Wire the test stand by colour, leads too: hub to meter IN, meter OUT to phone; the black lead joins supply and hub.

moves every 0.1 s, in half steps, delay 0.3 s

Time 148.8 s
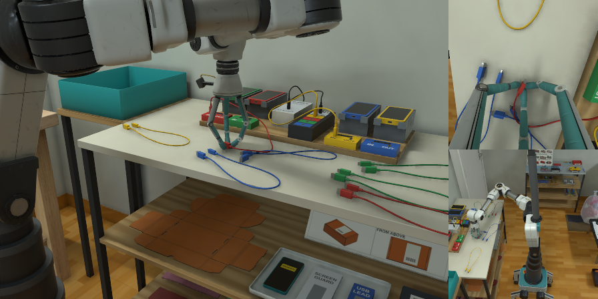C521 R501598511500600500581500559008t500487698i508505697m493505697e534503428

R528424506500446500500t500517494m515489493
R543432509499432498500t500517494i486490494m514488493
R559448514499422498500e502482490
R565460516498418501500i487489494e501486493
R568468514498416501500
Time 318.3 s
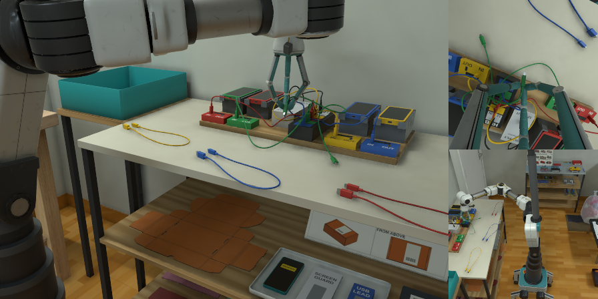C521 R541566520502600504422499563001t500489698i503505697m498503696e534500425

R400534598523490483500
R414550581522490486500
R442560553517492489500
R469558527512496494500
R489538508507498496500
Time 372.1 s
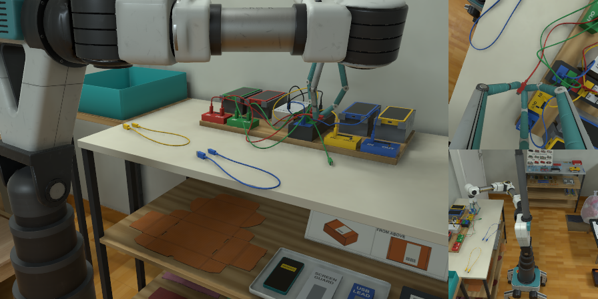C521 R557568495494600500543503590009t500488698i503508696m492508696e551510407

R462488574504412495500
R460496575504412495500
R461508572503412496500i494486495
R465524566503412496500
R472550551503416496500e490520541
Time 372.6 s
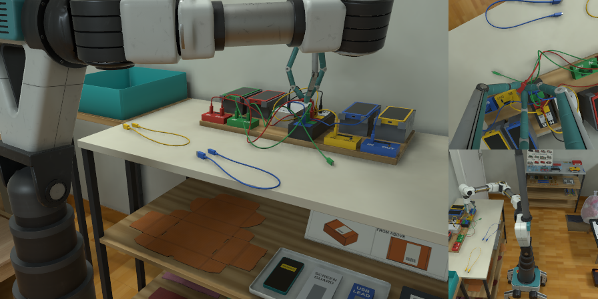C521 R551563510497600500477500597009t500488698i503508696m492508696e550509422

R481574533503426496500e494528523
R490580515503442496500
R494570505501458497500
R496544500502476499500
Rt500516495i491489495m508492496
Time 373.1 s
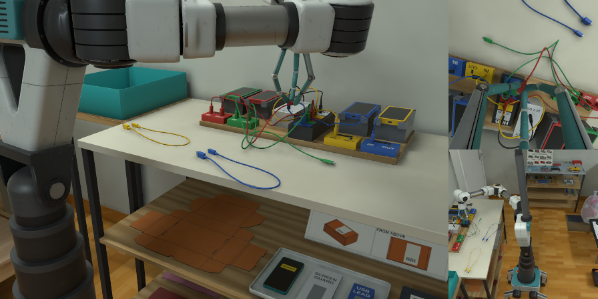C521 R545573522499600500425500566009t500488698i504508696m492508696e548513431

hold
hold
hold
hold
hold
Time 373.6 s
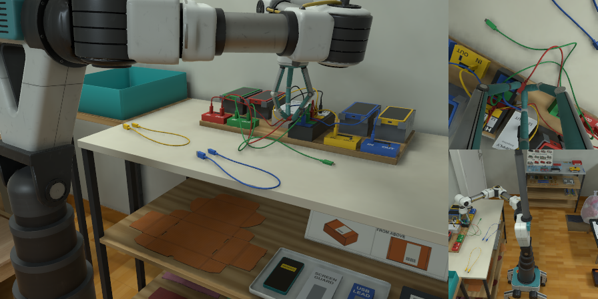C521 R545581523500600500416500554009t500488699i503508696m492508696e548516431

hold
R498506501499498498500
R498514501
R498518501
R497516499
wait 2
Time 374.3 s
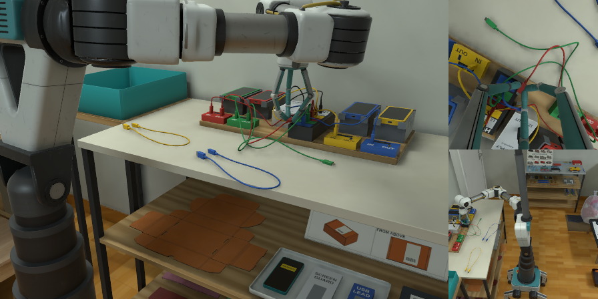C521 R545583523501600500415500553009t500488699i503508696m492508696e548517431

hold
Rt500513496i494490497m505494498
R496504500497500499500t500511497i496491498m502495499
R494504501494500492500t500509498i498492499m501496500
R492506502489500483500i499493499m500496500
R490508503485500476500t500508498m500496500
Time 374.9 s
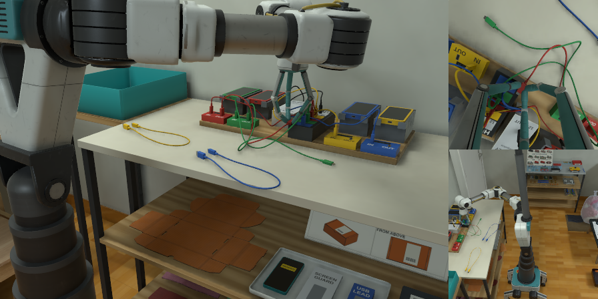C521 R545584523501600500415501553009t500488698i503509696m492508696e548517431

R490508503484500474500i499493499m499496500
Ri500493499m499497500
R496506500t500508498
Rt500508498
R499504498499502498500i501494500m499498500
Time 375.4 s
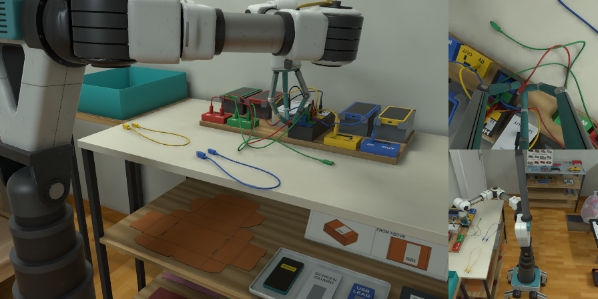C521 R545584523513599492416515553010t500488699i504509697m491508697e546517437

hold
Rm498498500
hold
Rt500510498i498493499m501496500
R497502499t500516494i490488495m509491496
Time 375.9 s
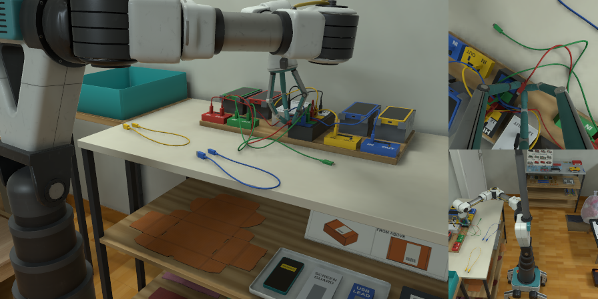C521 R545584523517598490417520553010t500488699i504508697m491508697e546516439

R497498499t500524491i481483490m518486492
Rt500525490i481483489m518486491
Rm518486491
R497500499i482482490
R497502499t500523491i484483491m517487492
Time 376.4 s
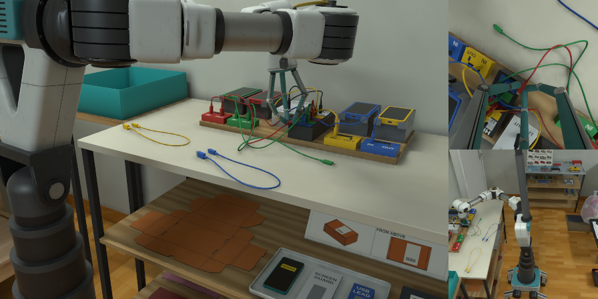C521 R545584523517598490417520553008t500489699i502509697m493508697e546516439

Rt500521492i486484492m515488493
R497498499t500520493i487485493m513489494
R497476499t500519493i488485493m512490494
R497448499i489486494m512490495e501474502
R496412500501500502500t500518494i490486494m511490495e500454504
R489392506m510491495e497432506
